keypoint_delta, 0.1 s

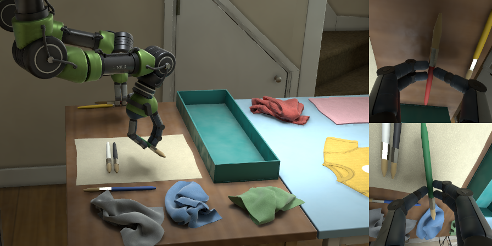R -79 698 1482, 16 98 7, 84 -17 52, 8, tips 0 -13 145, 12 12 146, -12 12 146. L -198 732 1850, 0 100 0, -23 0 97, 7, tips 0 13 128, 12 -11 130, -12 -11 130. Base. Camera 788, 1 39 92, 100 -4 0

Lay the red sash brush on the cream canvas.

R475506521495499507486503494t500505498i500496498m500496498 L500500500501500493498500506t500498499i500503499m500502499 B500500500
